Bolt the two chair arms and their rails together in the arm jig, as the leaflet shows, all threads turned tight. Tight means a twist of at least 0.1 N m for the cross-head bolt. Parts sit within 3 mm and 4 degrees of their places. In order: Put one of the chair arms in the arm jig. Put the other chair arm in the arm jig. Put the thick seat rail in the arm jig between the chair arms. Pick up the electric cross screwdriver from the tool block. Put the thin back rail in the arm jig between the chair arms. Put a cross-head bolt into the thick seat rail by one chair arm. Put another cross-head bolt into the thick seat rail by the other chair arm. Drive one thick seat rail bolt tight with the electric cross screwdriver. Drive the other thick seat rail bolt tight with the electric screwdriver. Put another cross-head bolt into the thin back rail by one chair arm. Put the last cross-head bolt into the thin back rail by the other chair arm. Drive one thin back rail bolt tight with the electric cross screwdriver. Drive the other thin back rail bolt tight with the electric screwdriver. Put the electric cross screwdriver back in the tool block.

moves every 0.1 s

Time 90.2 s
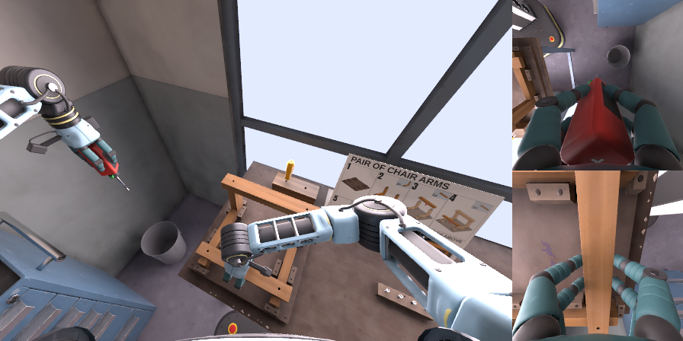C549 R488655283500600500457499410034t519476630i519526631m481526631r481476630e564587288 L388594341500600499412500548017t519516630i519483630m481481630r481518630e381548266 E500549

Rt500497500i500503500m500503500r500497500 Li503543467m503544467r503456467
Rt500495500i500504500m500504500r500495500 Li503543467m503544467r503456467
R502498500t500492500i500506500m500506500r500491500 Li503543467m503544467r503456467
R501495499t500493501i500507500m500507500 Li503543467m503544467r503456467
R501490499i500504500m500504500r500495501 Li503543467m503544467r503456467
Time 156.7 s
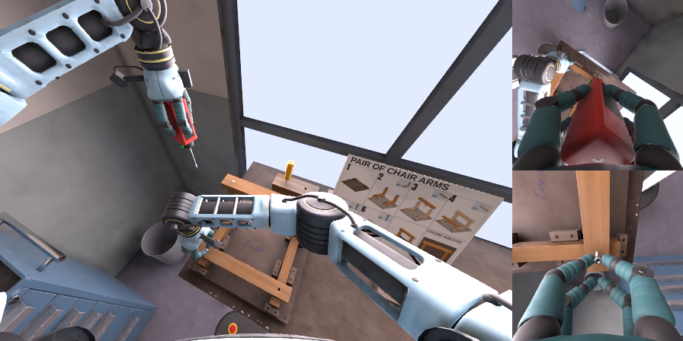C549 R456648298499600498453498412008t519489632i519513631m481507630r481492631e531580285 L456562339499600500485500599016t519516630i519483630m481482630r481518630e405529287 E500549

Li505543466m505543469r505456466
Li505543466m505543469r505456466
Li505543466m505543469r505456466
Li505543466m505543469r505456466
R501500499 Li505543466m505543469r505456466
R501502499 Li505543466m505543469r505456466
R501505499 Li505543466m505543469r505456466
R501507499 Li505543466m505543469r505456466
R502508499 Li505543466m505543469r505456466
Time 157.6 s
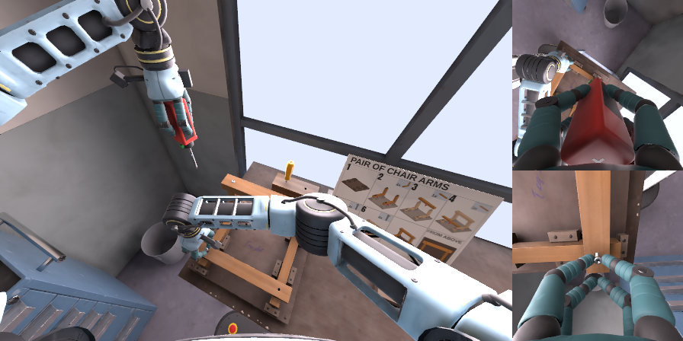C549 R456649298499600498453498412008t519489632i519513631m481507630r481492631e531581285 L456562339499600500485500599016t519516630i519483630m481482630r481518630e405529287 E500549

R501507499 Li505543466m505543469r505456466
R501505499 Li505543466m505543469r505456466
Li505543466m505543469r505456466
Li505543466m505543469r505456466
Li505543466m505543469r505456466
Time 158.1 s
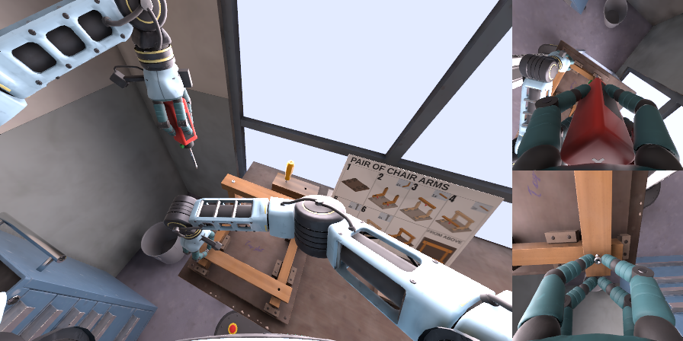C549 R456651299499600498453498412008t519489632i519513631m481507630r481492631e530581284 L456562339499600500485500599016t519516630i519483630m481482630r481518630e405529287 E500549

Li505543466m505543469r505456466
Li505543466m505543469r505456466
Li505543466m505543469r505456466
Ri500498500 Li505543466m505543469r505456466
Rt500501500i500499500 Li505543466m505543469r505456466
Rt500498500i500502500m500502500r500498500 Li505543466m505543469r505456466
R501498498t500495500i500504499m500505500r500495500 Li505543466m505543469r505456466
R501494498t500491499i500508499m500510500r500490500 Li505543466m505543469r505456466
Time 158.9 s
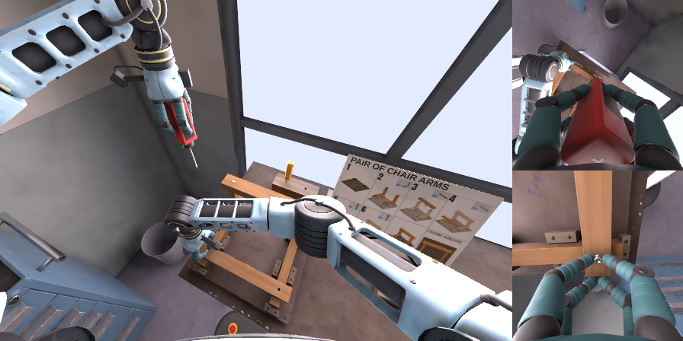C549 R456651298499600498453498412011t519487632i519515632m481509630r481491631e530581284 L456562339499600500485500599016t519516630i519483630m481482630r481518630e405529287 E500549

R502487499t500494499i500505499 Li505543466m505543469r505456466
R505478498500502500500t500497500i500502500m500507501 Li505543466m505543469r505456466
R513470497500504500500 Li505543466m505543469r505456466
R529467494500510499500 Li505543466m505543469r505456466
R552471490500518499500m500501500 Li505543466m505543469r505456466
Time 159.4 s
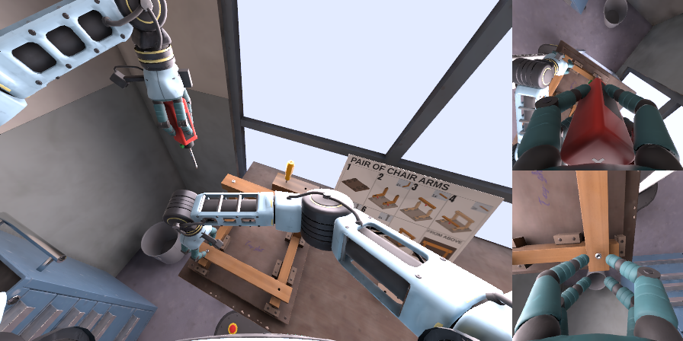C549 R459644298499600498450498413022t519481631i519519631m481518631r481482631e535579288 L456562339499600500485500599016t519516630i519483630m481482630r481518630e405529287 E500549

R573477487500526499500 Li505543466m505543469r505456466
R590486483500530499500 L502498499500500500500i505543466m505543469r505456466
R599493481500532499500 Li505543466m505543469r505456466
R603499479499532499500 Li505543466m505543469r505456466
R604503478499531498500 Li505543466m505543469r505456466
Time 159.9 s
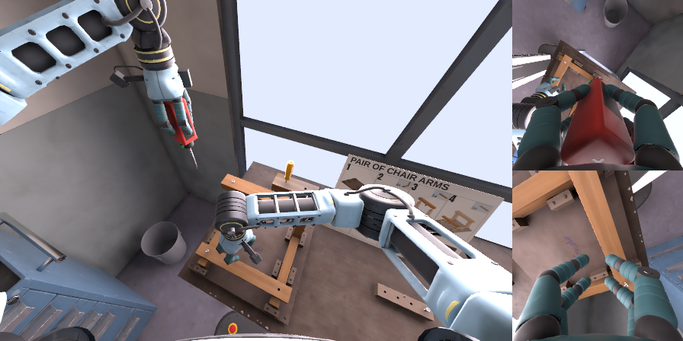C549 R490638292498600500422498437021t519481631i519519631m481518631r481482631e567582290 L455562339499600500485500599016t519516630i519483630m481482630r481518630e404529287 E500549

R604506478499530498500 Li505543466m505543469r505456467
R604508478499528498500 Li505543466m505543469r505456467
R604509477499526498500 L501498498i505543466m505543469r505456467
R604510477499524498500 Li505543466m505543469r505456466
R604511476499523498500 Li505543466m505543469r505456466
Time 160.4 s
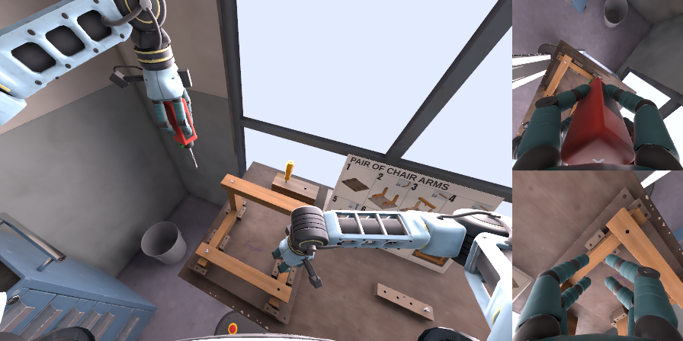C549 R529641285499600500405499469021t519481631i519519631m481518631r481482631e604578272 L455562339499600500485500599016t519516630i519483630m481482630r481518630e404529287 E500549

R604511476499522499500 Li505543466m505543469r505456467
R603511476500520499500 Li505543466m505543469r505456467
R602511476500518499500 Li505543466m505543469r505456467
R602510476500515498500 Li505543466m505543469r505456467
R602510476500513498500 Li505543466m505543469r505456467
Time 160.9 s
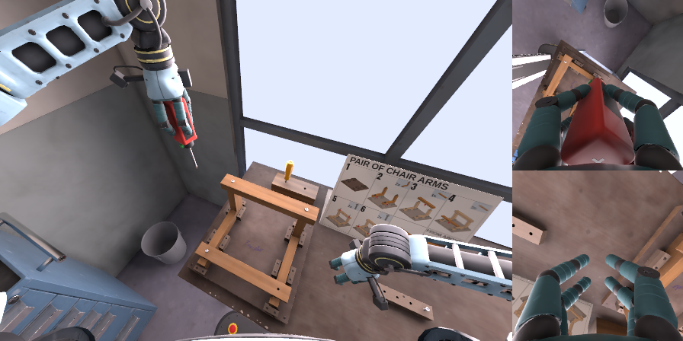C549 R567646276499600500400498495021t519481631i519519631m481518631r481482631e625557238 L455562340499600500485500599016t519516630i519483630m481482630r481518630e404529287 E500549

R602509476500511498500e501444435 Li505543466m505543469r505456467
R602510475500510499500e494455447 Li505543466m505543469r505456467
R602511475500508499500 Li505543466m505543469r505456467
R597515475501506499500 Li505543466m505543469r505456467
R588520477501504499500 Li505543466m505543469r505456467
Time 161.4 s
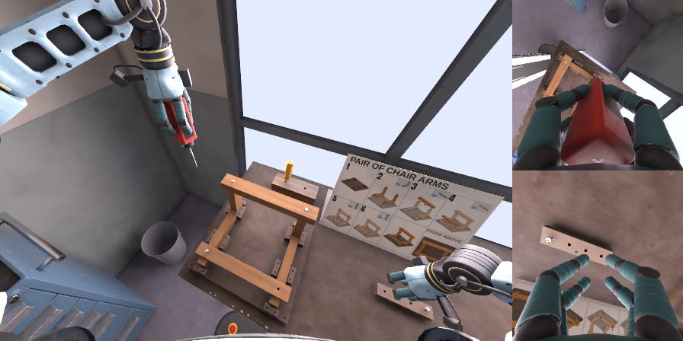C549 R602649268499600499400499507021t519481631i519519631m481518631r481482631e624539218 L455562340499600500485500599016t519516630i519483630m481482630r481518630e404529287 E500549

R572526481501503499500 Li505543466m505543469r505456467
R549531487 Li505543466m505543469r505456467
R528531492 Li505543466m505543469r505456467
R512526496 Li505543466m505543469r505456467
R503518498 Li505543466m505543469r505456467
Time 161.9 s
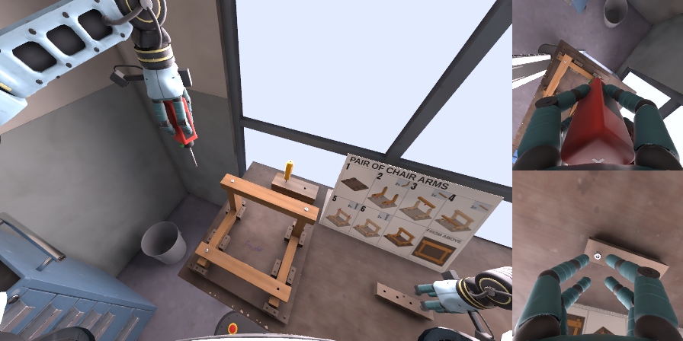C549 R625661262499600500401499510021t519481631i519519631m481518631r481482631e625541221 L455562340499600500485500599016t519516630i519483630m481482630r481518630e404529287 E500549

R500510499 Li505543466m505543469r505456467
Li505543466m505543469r505456467
Li505543466m505543469r505456467
Li505543466m505543469r505456467
Li505543466m505543469r505456467
Li505543466m505543469r505456467
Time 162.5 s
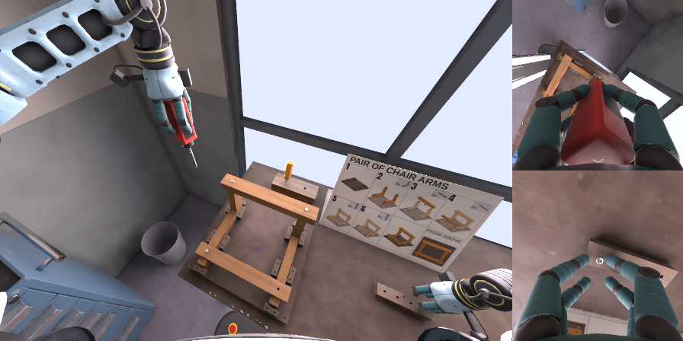C549 R626664262500600500400500510021t519481631i519519631m481518631r481482631e625543222 L455562340499600500485500599016t519516630i519483630m481482630r481518630e404529287 E500549

Li505543466m505543469r505456467
Li505543466m505543469r505456467
R497499499 Li505543466m505543469r505456467
Li505543466m505543469r505456467
Li505543466m505543469r505456467
Li505543466m505543469r505456467
Li505543466m505543469r505456467
Li505543466m505543470r505456467
Li505543466m505543470r505456467
Rt500503500i500497500m500498500r500501501 Li505543466m505543469r505456467
Rt500506500i500495500m500495500r500504501 Li505543466m505543469r505456467
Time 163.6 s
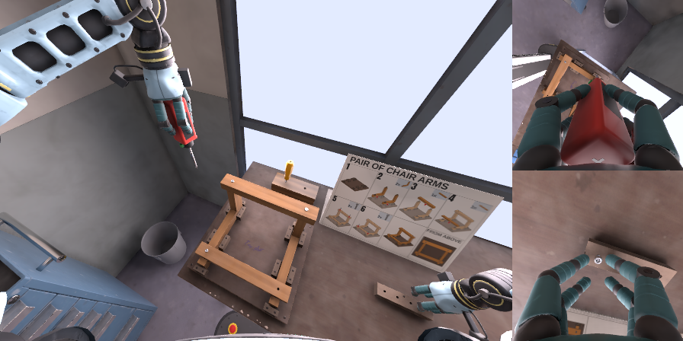C549 R625664262500600500400500510020t519482631i519518631m481518631r481482631e625543222 L455562340499600500485500599016t519516630i519483630m481482630r481518630e404529287 E500549

R498499498500500499500i500495500r500504500 Li505543466m505543469r505456467
Rt500506500i500495500m500495500r500505500 Li505543466m505543469r505456467
Rt500506500i500495500m500495500r500506500 Li505543466m505543470r505456467
Rt500506500i500495500m500495500 Li505543466m505543470r505456467
R499500499t500500499i500499500m500495500r500505500 Li505543466m505543469r505457467
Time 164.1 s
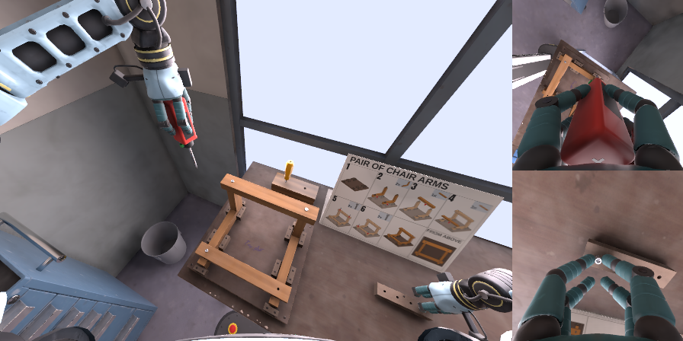C549 R625664261500600500400500510008t519490632i519513632m481511631r481489631e625543222 L455562340499600500485500599016t519516630i519483630m481482630r481518630e404529287 E500549

Rm500495500r500506500 Li505543466m505543469r505457467
Ri500499499m500495500r500506500 Li505543466m505543469r505457467
R499498499t500503499i500496498m500499499r500501499 Li505543466m505543470r505456467
R499497499 Li505543466m505543470r505456467
R499494499i500496499 Li505543466m505543469r505457467
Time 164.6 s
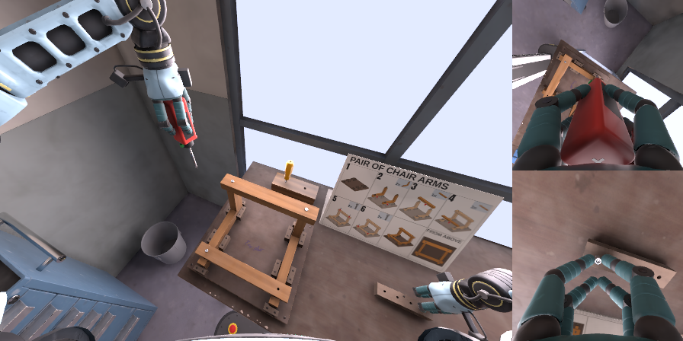C549 R625664261500600500400500510008t519489631i519513631m481508631r481493631e625543222 L455562340499600500485500599016t519516630i519483630m481482630r481518630e404529287 E500549

R499492499 Li505543466m505543469r505457467
R500491499 Li505543466m505543469r505457467
R500492499 Li505543466m505543470r505457467
R499494499 Li505543466m505543470r505457467
R499496499 Li505543466m505543470r505457467
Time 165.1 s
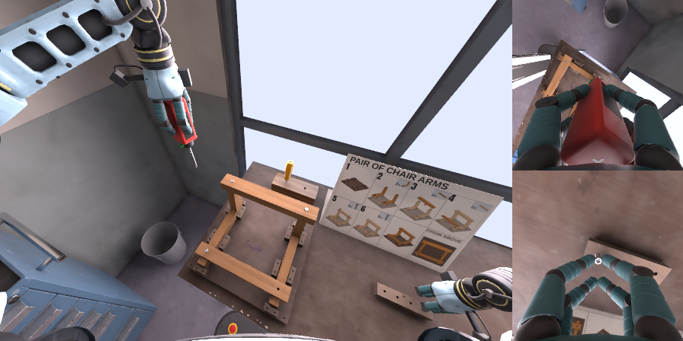C549 R625661261500600500400500510007t519489631i519513632m481508630r481492631e625541221 L455562340499600500485500599016t519516630i519483630m481482630r481518630e404529287 E500549

Li505543466m505543469r505457467
Li505543466m505543469r505457467
Li505543466m505543470r505457467
Li505543466m505543470r505457467
Li505543466m505543470r505457468
R499494499 L499502495500501500500i505543466m505543470r505457468
R499486499 L500507490500503500500i505543466m505543470r505457468
R493477502500498500500 L501518480500506500500i505543466m505543470r505457467
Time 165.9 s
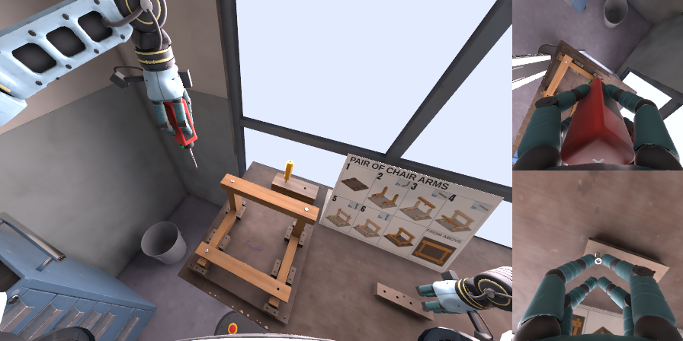C549 R625659261500600500400500510007t519489631i519513632m481508630r481492631e625540220 L455562339499600500486500599016t519516630i519483630m481482630r481518630e403529287 E500549

R484470505500495500500e495487485 L502531468500510500500i505543466m505543470r505457468
R465467513500488500500e496492488 L503544455501515499500i505543466m505543470r505457468
R444466521500480500500 L504555445500519499500i505543466m505543470r505457468
R425469528500472500500 L505562438500521500500i505543466m505543470r505457468e470524480
R413473532500466500500 L506566435500522500500i505543466m505543470r505457468e475522481
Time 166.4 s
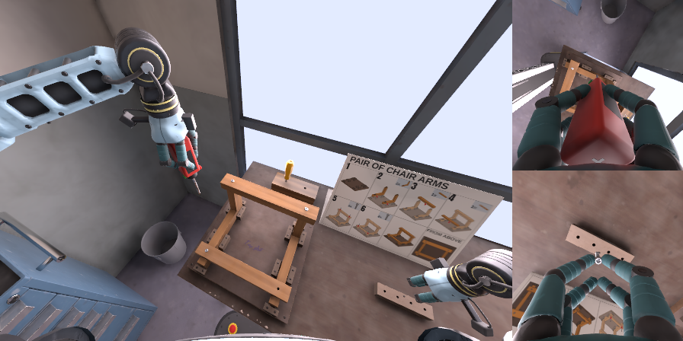C549 R611648268501600500400501493007t519489631i519513632m481508630r481492631e624537217 L457579324499600502505499600016t519516630i519483630m481482630r481518630e394536282 E500549

R405477533500462500500 L507566435500522500500i505543466m505543470r505457468
R401481532500458501500 L507564437499522500500i505543466m505543470r505457468
R399484527500455501500 L506558444499519500500i505543466m505543470r505457468
R397487521500451501500 L505550453499516499500i505543466m505543470r505457468
R395490511501448501500e482565578 L503539467499511499500i505543466m505543470r505457468
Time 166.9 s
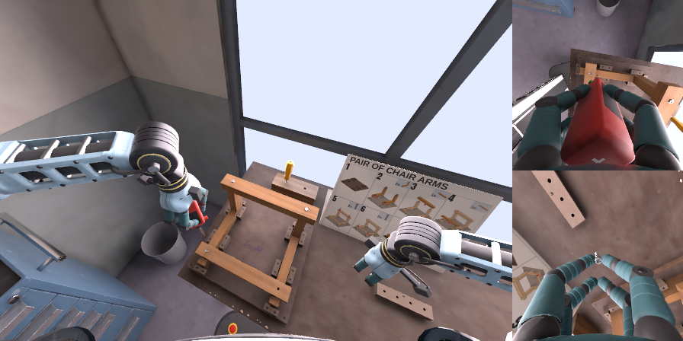C549 R574641280500600499419500441007t519489631i519513632m481508630r481492631e626553235 L459604302499600502531498595016t519516630i519483630m481482630r481518630e387545277 E500549

R394492501501446501500e468566583 L502529480i505543466m505543470r505457468
R394493490501446501500e453564584 L500518490i505543466m505543470r505457468
R396492481501447500500e437560582 L500510495i505543466m505543470r505457468
R400493473501451500500e426554575 Li505543466m505543470r505457468
R406495469501455501500e418545564 Li505543466m505543470r505457468
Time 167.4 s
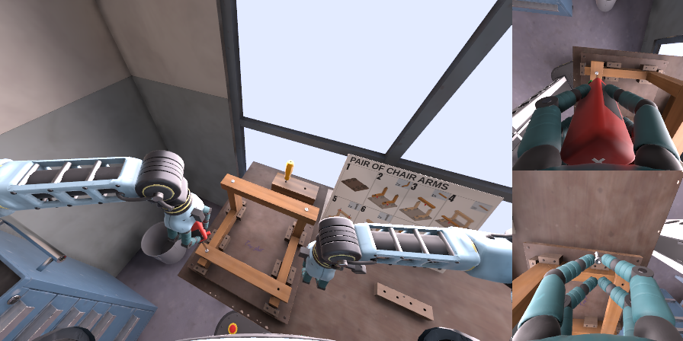C549 R535639277501600500476500403007t519489631i519513632m481508630r481492631e609578266 L460612297499600501536499593016t519516630i519483630m481482630r481518630e387548276 E500549

R420502469500462501500 Li505543466m505543470r505457468
R437509473500470501500 Li505543466m505543470r505457468
R458514481500480501500 Li505543466m505543470r505457468
R477517488 L501498499i505543466m505543470r505457468
R490514494 Li505543466m505543470r505457468
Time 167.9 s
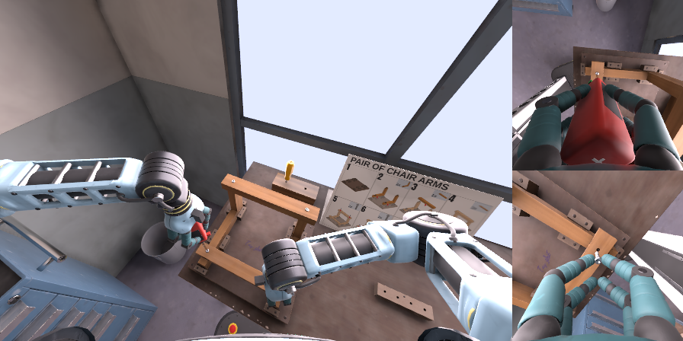C549 R511642269501600500514500401007t519489631i519513632m481508630r481492631e586588280 L460612297500600501536499593016t519516630i519483630m481482630r481518630e387549276 E500549

R497509497500498501500 Li505543466m505543470r505457468
Li505543466m505543470r505457468
Li505543466m505543470r505457468
Li505543466m505543470r505457468
R501500499 Li505543466m505543470r505457468
Li505543466m505543470r505457468
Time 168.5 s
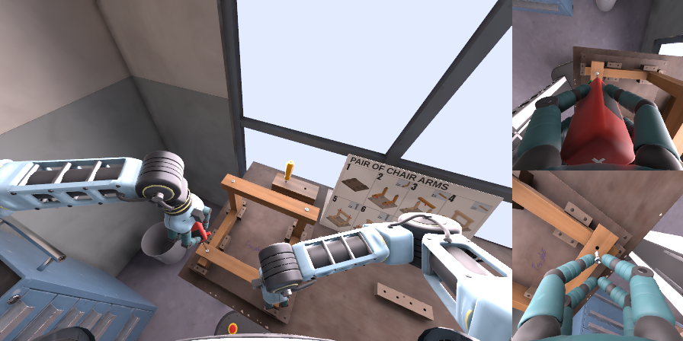C549 R510644268500600500516500401007t519489631i519513632m481508630r481492631e585589279 L460612297500600501536499593016t519516630i519483630m481482630r481518630e387549276 E500549

Li505543466m505543470r505457468
Li505543466m505543470r505457468
R502500499 L500499499i505543466m505543470r505457468
Li505543466m505543470r505457468
Li505543466m505543470r505457468
Li505543466m505543470r505457468
Li505543466m505543470r505457468
Li505543466m505543470r505457468
Li505543466m505543470r505457468
R501501499 Li505543466m505543470r505457468
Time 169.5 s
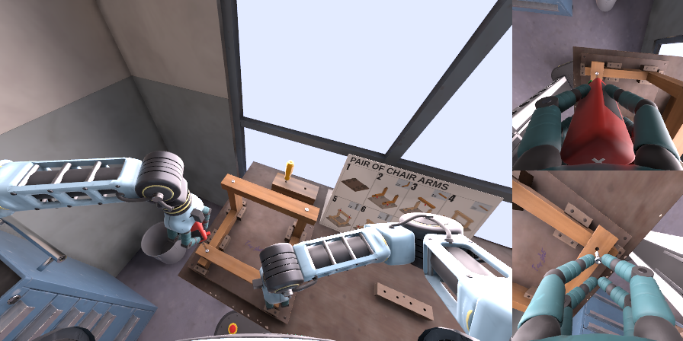C549 R511644268500600500516500401007t519489631i519513632m481508630r481492631e586589279 L460612297500600501536499593016t519516630i519483630m481482630r481518630e387549276 E500549

R502503499498500500500 Li505543466m505543470r505457468
R503505499497500500500 Li505543466m505543470r505457468
R503506500496500499500 Li505543466m505543470r505457468
R502506500496500499500 Li505543466m505543470r505457468
R501505500 Li505543466m505543470r505457468
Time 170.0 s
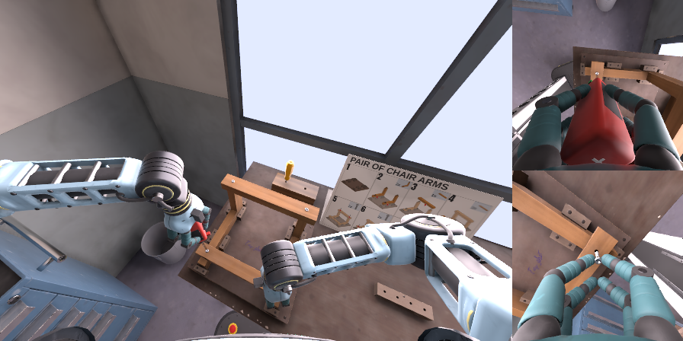C549 R511646269501600496516496401007t519489631i519513632m481508630r481492631e587589279 L460612297500600501536499593016t519516630i519483630m481482630r481518630e387549276 E500549

R501504499 Li505543466m505543470r505457468
R501504499 Li505543466m505543470r505457468
R501504499 Li505543466m505543470r505457468
Li505543466m505543470r505457468
Li505543466m505543470r505457468
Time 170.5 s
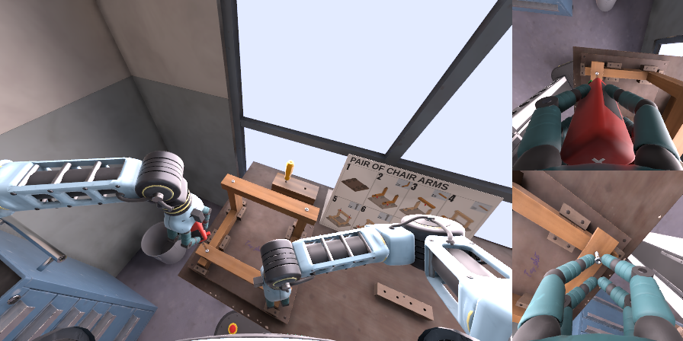C549 R511648269501600495516495401007t519489631i519513632m481508630r481492631e587590279 L460612297500600501536499593016t519516630i519483630m481482630r481518630e387549276 E500549

Li505543466m505543470r505457468
Li505543466m505543470r505457468
Li505543466m505543470r505457468
Li505543466m505543470r505457468
R500501499 Li505543466m505543470r505457468
R500503499 Li505543466m505543470r505457468
R501505499 Li505543466m505543470r505457468
R501507499 Lt498470483i505543466m505543470r505457468
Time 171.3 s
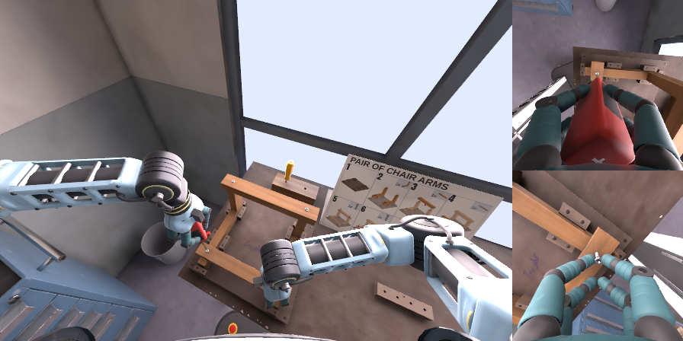C549 R511649269501600495516495401007t519489631i519513632m481508630r481492631e586590278 L460612297500600501536499593016t519516630i519483630m481482630r481518630e387549276 E500549

R501508498 Li505543466m505543470r505457468
R501508498 Li505543466m505543470r505457468
R500506498 Li505543466m505543470r505457468
R500504499 Li505543466m505543470r505457468
Li505543466m505543470r505457468
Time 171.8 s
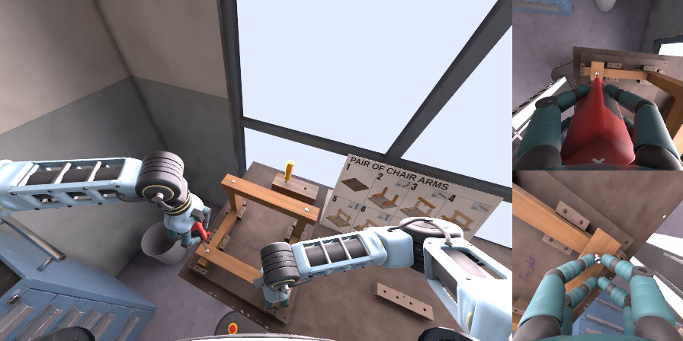C549 R511651268501600495516495401007t519489631i519513632m481508630r481492631e586591278 L460612297500600501536499593016t519516630i519483630m481482630r481518630e387549276 E500549

Li505543466m505543470r505457468
Li505543466m505543470r505457468
Li505543466m505543470r505457468
Li505543466m505543470r505457468
Rt500501500i500497499 L501499499i505543466m505543470r505457468
R501499499i500499500 L500502499i505543466m505543470r505457468
Rt500498500i500502500m500502500r500498500 L500504499501500500500i505543466m505543470r505457468
Rt500496500i500504500m500504500r500496500 L500506499i505543466m505543470r505457468
R500498499t500493499i500507499m500508500r500491500 L500507498i505543466m505543470r505457468
